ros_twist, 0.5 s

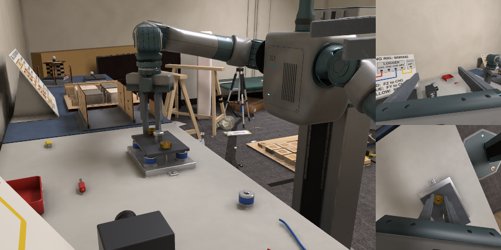R 594 16 73, 0 0 -100, -81 59 0, 27. L 483 569 352, 90 -42 -7, -41 -90 15, 128. Base. Camera 842 933 371, -35 -89 -29, -93 37 -1

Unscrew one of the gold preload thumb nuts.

right_twist: {linear: {x: 0.001, y: -0.001, z: 0.001}, angular: {x: 0.00, y: 0.00, z: -1.51}}
right_gripper: {position: 0.042}
left_twist: {linear: {x: 0.000, y: 0.000, z: 0.000}, angular: {x: 0.00, y: 0.00, z: 0.00}}
left_gripper: {position: 0.128}
cmd_vel: {linear: {x: 0.000, y: 0.000}, angular: {z: 0.000}}
